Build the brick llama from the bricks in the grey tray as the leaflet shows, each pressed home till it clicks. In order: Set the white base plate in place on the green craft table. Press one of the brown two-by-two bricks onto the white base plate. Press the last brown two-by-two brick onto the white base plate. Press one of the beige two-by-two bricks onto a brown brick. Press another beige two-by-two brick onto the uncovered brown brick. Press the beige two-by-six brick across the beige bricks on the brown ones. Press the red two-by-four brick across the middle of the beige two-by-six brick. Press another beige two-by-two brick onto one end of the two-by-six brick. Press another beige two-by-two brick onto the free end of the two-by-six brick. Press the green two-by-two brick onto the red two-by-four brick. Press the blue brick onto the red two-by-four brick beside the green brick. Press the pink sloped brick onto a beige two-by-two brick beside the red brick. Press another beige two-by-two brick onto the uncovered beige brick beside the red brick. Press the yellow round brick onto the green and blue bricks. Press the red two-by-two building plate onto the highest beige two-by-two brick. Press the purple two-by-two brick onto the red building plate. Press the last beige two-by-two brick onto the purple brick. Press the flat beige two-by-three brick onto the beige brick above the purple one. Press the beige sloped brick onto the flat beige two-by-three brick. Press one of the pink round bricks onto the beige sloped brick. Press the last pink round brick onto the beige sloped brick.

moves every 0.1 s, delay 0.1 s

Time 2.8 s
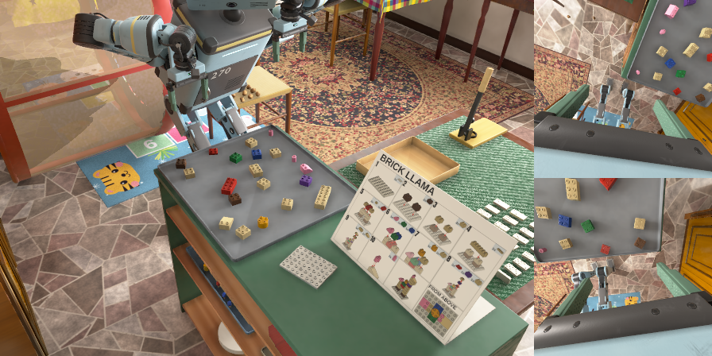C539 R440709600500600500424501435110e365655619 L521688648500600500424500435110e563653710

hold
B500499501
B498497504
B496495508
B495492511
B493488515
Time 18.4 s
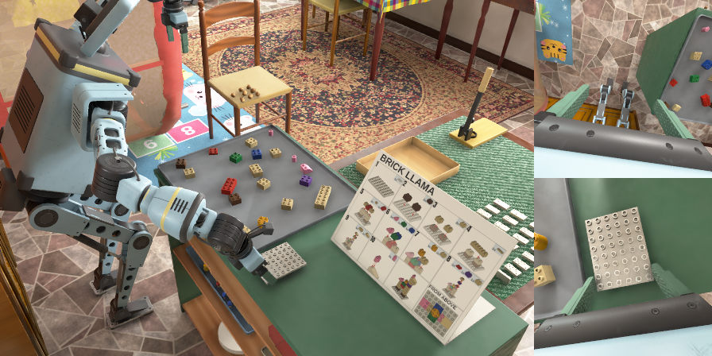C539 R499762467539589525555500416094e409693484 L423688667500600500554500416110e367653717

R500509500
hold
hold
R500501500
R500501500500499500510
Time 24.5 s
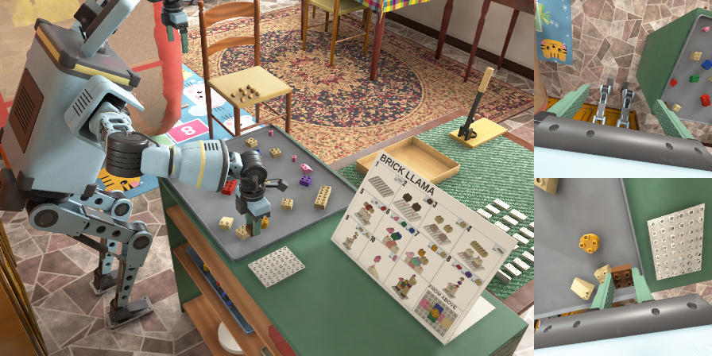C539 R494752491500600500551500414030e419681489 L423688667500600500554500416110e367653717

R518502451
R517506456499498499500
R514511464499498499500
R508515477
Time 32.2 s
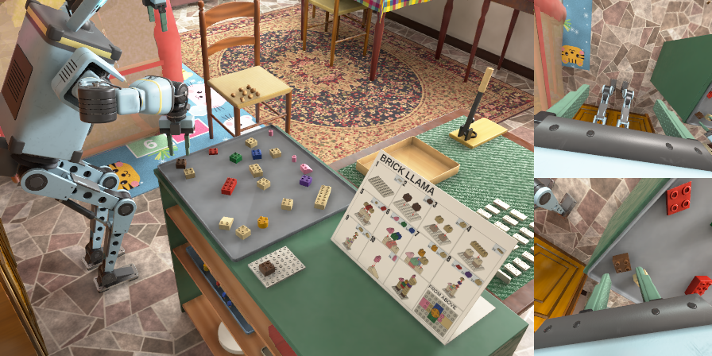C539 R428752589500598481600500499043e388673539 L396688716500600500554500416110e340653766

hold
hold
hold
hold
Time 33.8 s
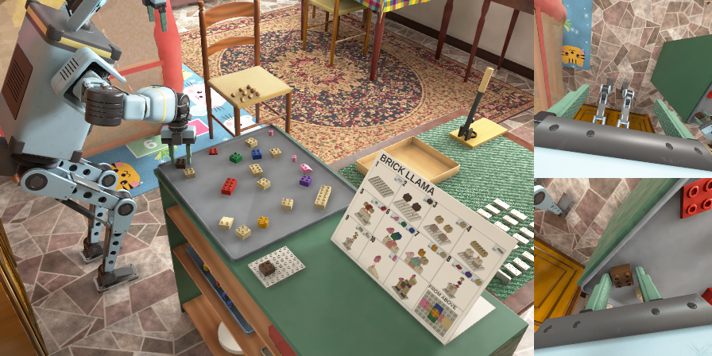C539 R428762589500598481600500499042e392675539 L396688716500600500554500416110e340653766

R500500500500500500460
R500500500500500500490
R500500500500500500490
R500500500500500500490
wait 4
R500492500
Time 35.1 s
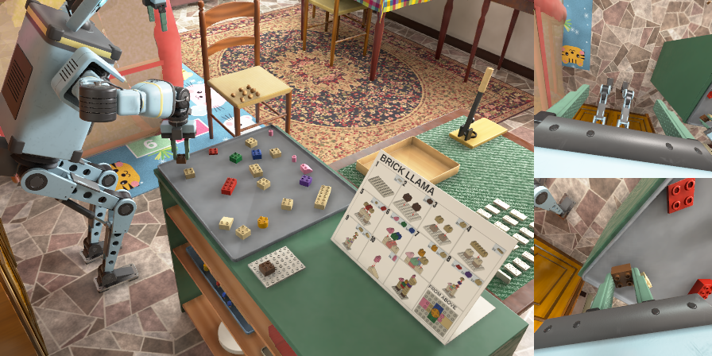C539 R431753586500598482600500499030e387671539 L396688716500600500554500416110e340653766

R523493477e495500498
R521499479
R516500484
R508500492
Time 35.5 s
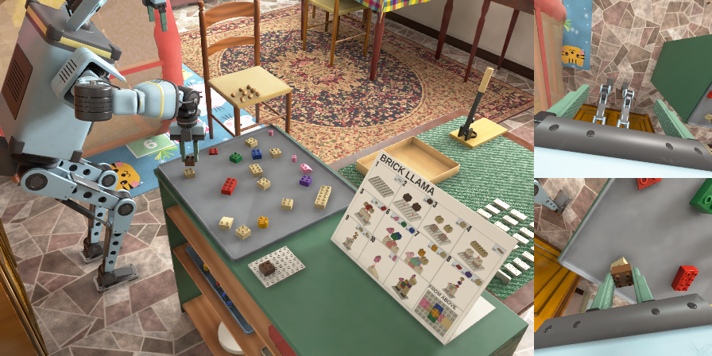C539 R440751577500598482600500499030e386671538 L396688716500600500554500416110e340653766

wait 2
R500500500
hold
B500497500
B499493500
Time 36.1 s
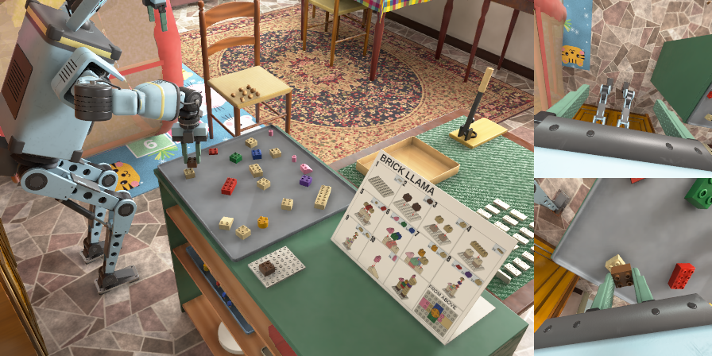C539 R441751576500598481600500499030e386671538 L396688716500600500554500416110e340653766

B499487500
B499482500
B498478500
B498474500
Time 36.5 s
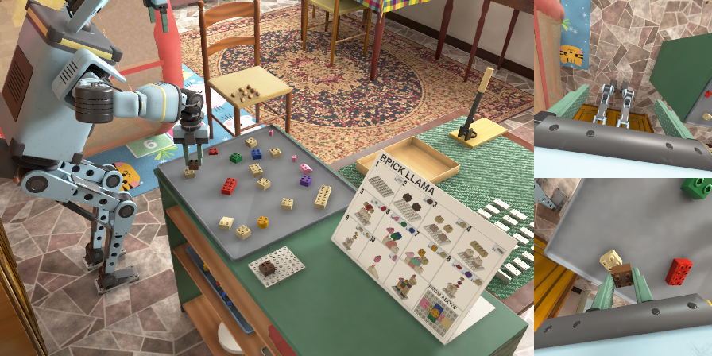C539 R444751571500598481600500499030e390671532 L399688711500600500554500416110e344653760

B498470500
B497468500
B497466500
B497464500
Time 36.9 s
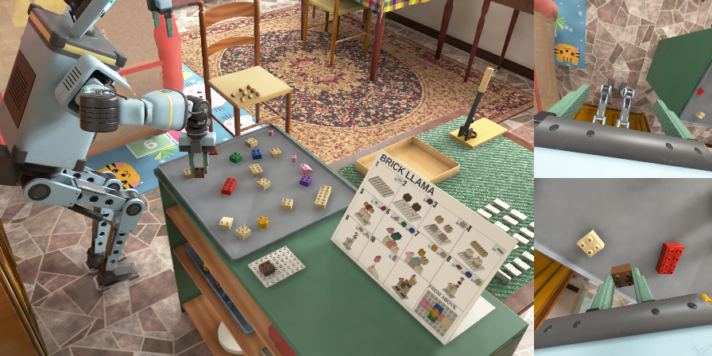C539 R450751559500598481600500499030e396671519 L406688699500600500554500416110e351653747

B497464500
B498464500
B498465500
B497467500
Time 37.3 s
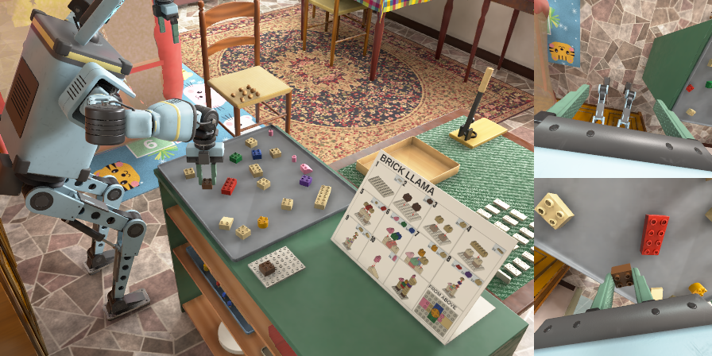C539 R457751546500598481600500499030e402671509 L413688686500600500554500416110e357653737

B497470500
B498472500
B498476500
B499481500
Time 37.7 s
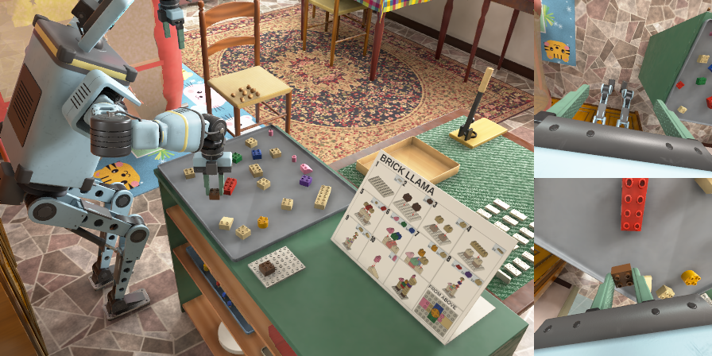C539 R463751534500598481600500499030e409671497 L419688674500600500554500416110e363653725

B499485500
B499490500
B499495500
hold
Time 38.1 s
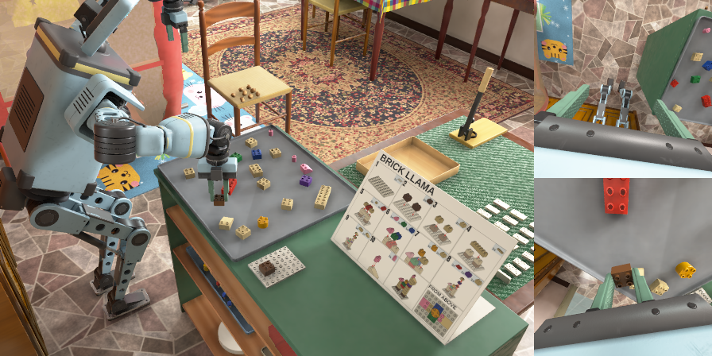C539 R467751528500598481600500499030e412671490 L423688668500600500554500416110e366653718

hold
hold
hold
R507500492500498500500
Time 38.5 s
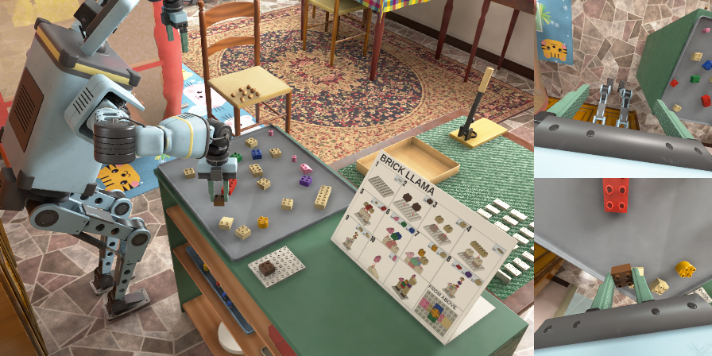C539 R467751528500598481600500499030e412671490 L422688668500600500554500416110e366653718

R515500485500495500500
R524500477500492500500
R530500471500490500500
R534499466500488500500
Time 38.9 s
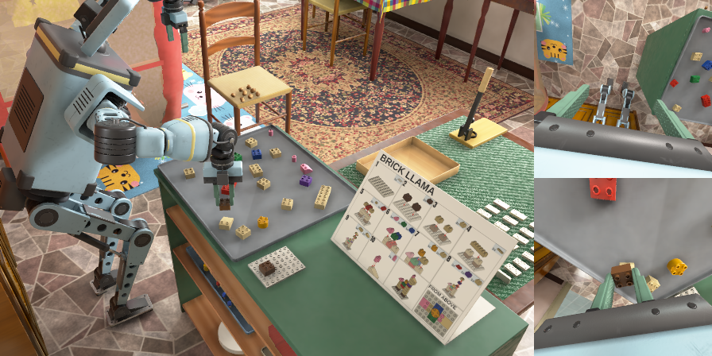C539 R473751522501598482600500506030e412672490 L422688668500600500554500416110e366653718

R536499464500487500500
R537499463499487499500
R538500463499487499500
R538499463500488499500
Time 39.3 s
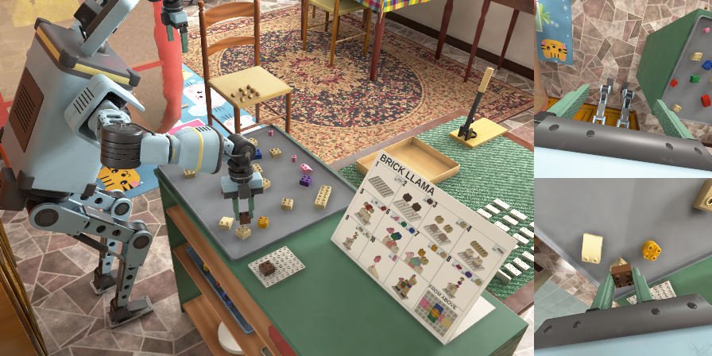C539 R490751504505598482596500527030e418677491 L423688668500600500554500416110e366653718

R537500463500488499500
R537500463499487499500
R538501463499487499500
R534507468499489500500
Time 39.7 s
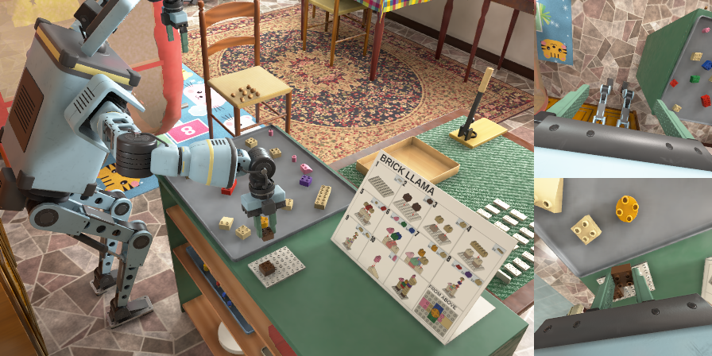C539 R506751487508598483589500545030e427686493 L422688668500600500554500416110e366653718

R527513474499491500500
R516516484
R506516494500498499500
R501510499
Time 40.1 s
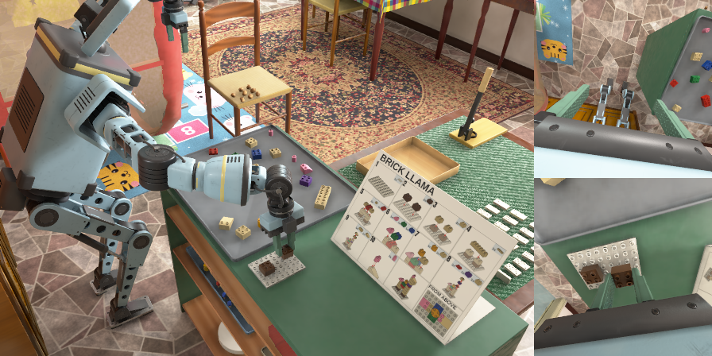C539 R515756478509598484584501554030e433695496 L423688668500600500554500416110e366653718

hold
hold
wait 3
R500503501
R501505502
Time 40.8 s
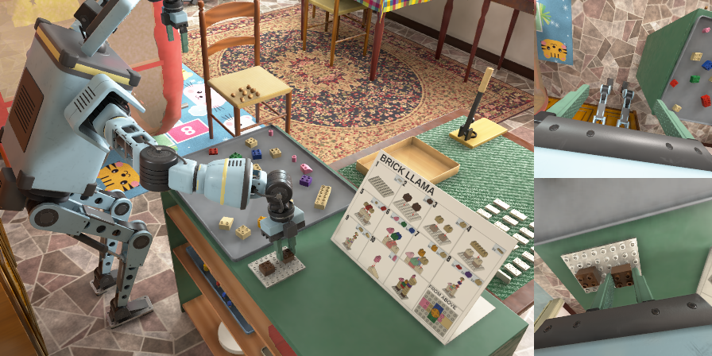C539 R515758478510598484584500555030e434695496 L423688668500600500554500416110e366653718

R501505502
R500504501499500500500
R499504500
R500505499
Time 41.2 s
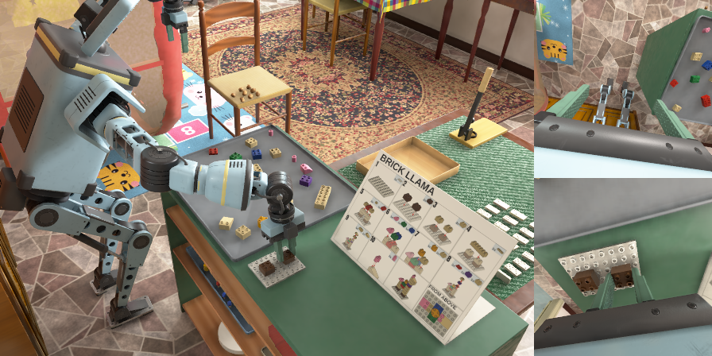C539 R515760478510598483584501555030e434696496 L423688668500600500554500416110e366653718

R501509499
R501515499
R501515499
R501514499
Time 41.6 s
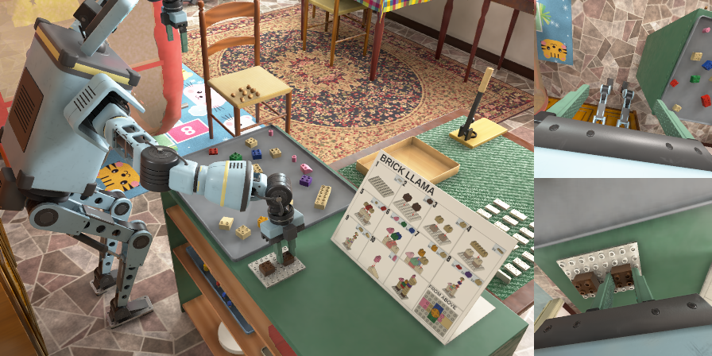C539 R515761478511598483584500555030e434696497 L422688668500600500554500416110e366653718

hold
hold
R501507500
R500501500500500500513
R500500500
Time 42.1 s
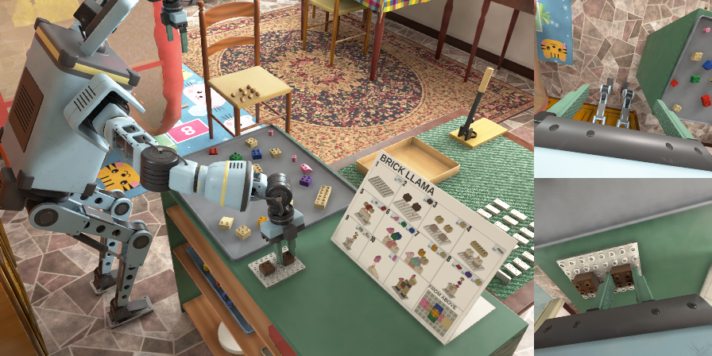C539 R515761478510598483584500555034e434696496 L423688668500600500554500416110e367653718

hold
hold
R500498500
R500490500
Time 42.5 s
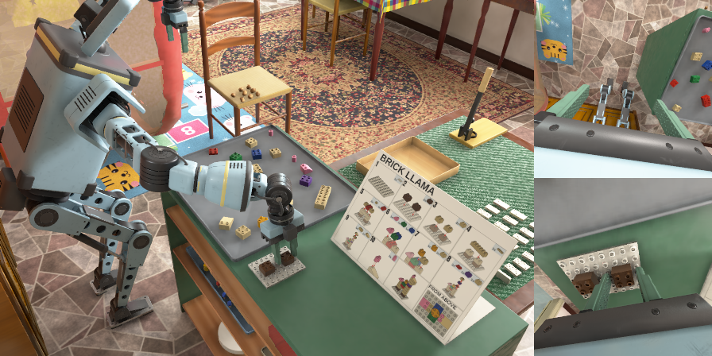C539 R515761478511598483584500555043e434696496 L423688668500600500554500416110e366653718

R498482502
R489479510500497500500
R478481518500495500500e478472488
R469487525500494500500e471469487
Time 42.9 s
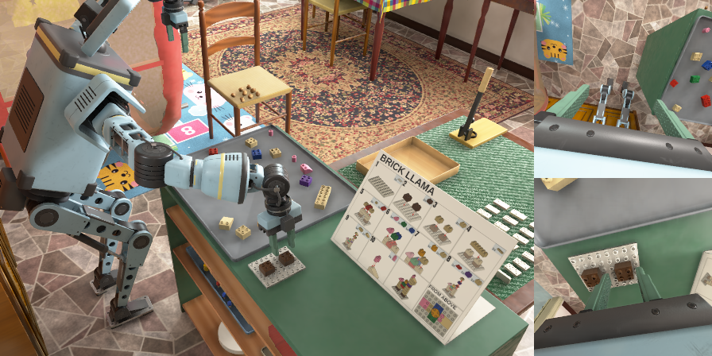C539 R511753482511598483581500558043e428688493 L423688668500600500554500416110e366653718

R464494530500494500500
R461498532501494501500
R461499531501493501500
R465501528501494501500
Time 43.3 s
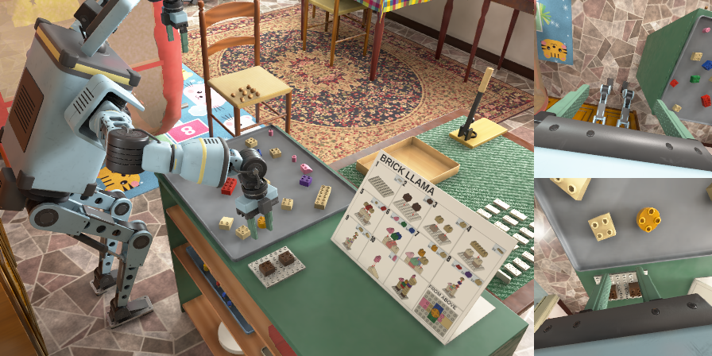C539 R495751496513598485575500566043e415675490 L423688668500600500554500416110e367653718

R470503524500495500500
R480507517500496500500
R488509510
R495507505501499501500
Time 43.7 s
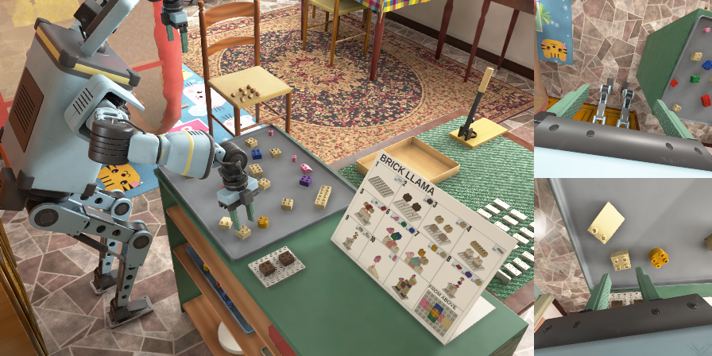C539 R486753503514598486572500570043e410671490 L422688668500600500554500416110e366653718

hold
hold
hold
R500506500
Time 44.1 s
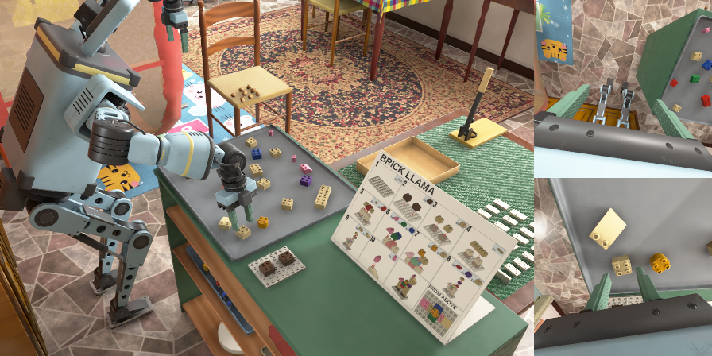C539 R485754504513598486571500570043e410671489 L423688668500600500554500416110e366653718

R500513500
R500515500
R500513500
R500509500
